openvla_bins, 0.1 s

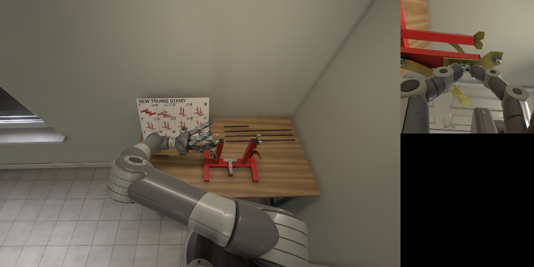R 54 47 837, 100 1 -1, 0 -59 -80, 10, tips 0 -18 174, 30 123 158, 0 15 178, -30 126 156. Base. Camera 980, 0 -55 -83

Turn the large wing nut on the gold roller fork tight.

128 128 128 171 128 128 0 128 128 128 128 128 128 128 128 128 128 128 128 128 128 128
